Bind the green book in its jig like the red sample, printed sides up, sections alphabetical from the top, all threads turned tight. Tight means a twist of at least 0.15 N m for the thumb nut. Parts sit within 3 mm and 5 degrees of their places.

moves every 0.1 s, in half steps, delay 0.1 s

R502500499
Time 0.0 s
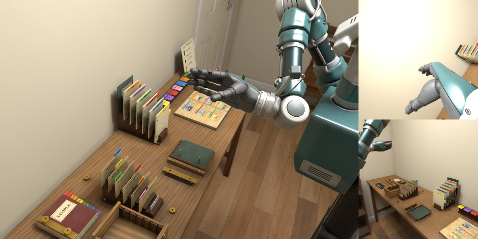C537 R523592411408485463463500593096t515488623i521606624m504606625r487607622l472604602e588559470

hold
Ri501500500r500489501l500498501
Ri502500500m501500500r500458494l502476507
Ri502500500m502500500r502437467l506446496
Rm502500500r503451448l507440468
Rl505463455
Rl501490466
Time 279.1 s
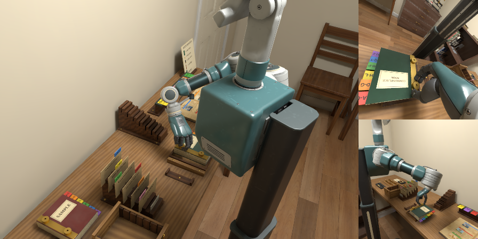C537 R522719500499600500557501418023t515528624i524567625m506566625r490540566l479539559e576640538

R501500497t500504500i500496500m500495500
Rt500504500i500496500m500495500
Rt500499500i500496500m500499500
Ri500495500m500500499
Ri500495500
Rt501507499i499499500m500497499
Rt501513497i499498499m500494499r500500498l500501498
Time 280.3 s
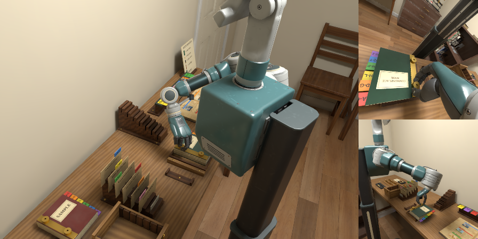C537 R522719499499600500557501418014t515532624i524560625m507561625r490540562l479539556e576640538

R491500475t501511497i499496499r500500497l500500498
R492500477t501510497l500501498
R492500482t501512496i499495498r500501498l500501498e489498500
Rt501513496i499494498m499493497
R498498495t501515496r499501498l500501499
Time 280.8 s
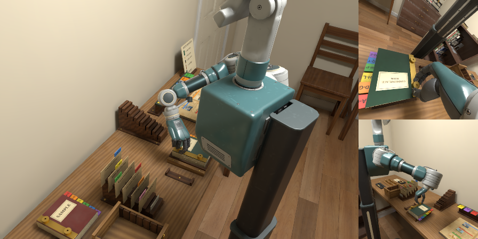C537 R520719494499600500557501418013t515532624i524560625m507560625r491540558l479540552e573641538

Rl500501499
Rr500501499
Ri498493498r500502499l500501499
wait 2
Rt500507498i499497499m500497499
Rt500501500i501500500m500500501r500499500
Rt500499500i500501500m500501500
Rt500499500i500502500m500502500
Rt500499500i500502500m500503500
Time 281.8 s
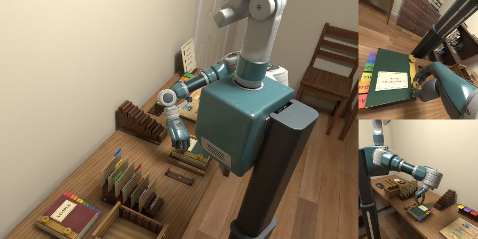C537 R520719494499600500557501418015t516530625i525561625m506560626r490542556l478542551e572641538

Rt500498500i500503500m500503500
Rt499492499i500508500m500508500r500498502l500499501
Rm500508500r500499506l501498505
Rt500495500i499505500r500500505l500498504
Rt500499500r500500504l500500504
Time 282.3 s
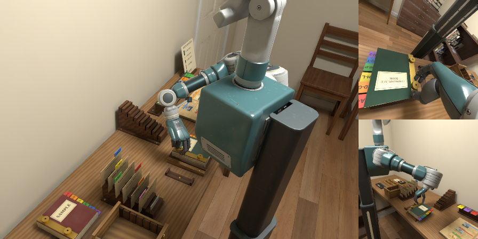C537 R520719494499600500557501418027t515525625i524568625m506567626r490541557l478541551e572641538

Rl500499504
Rt500501500r500500502l501499504
Rr500500502
Rr500500502
Rr500500502l500500501
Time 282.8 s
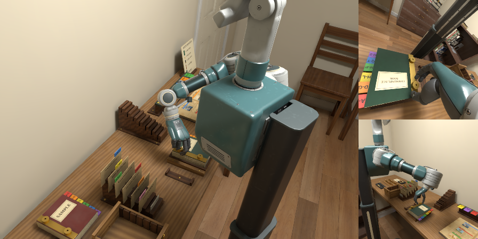C537 R520719494499600500557501418033t515523625i523571625m506571626r490540564l479539559e572641538

Rr500500502
R501494497
R501482497
R501466502501502502500t500495500i500505500m500505500
R502450510504508505500t500489500i500511500m500511500
R505440522507516510500t500487500i500512500m500512500
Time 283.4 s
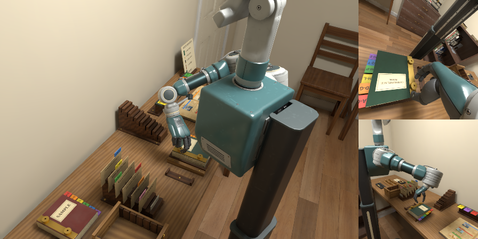C537 R520716494498600500556501417035t515522625i523572625m506572626r490540566l479539560e574639538

R508436534509524516500t500491500
R511434541511530519500
R512434543513532519500e584456502
R510436543513530519500e580456498
R509436544513530519500e577462492
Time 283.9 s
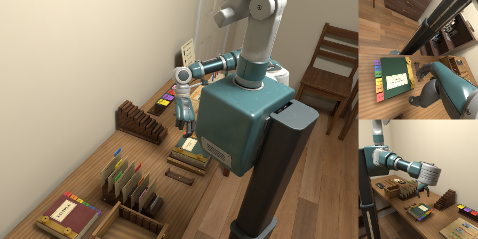C537 R522698505485598512534516408060t515509625i523584625m506584626r490540566l479539560e590630540

R508436542513530519500e576464488
R510436542513530519500
R509446535510526517500
R507460525507520512500
R504476514505512507500
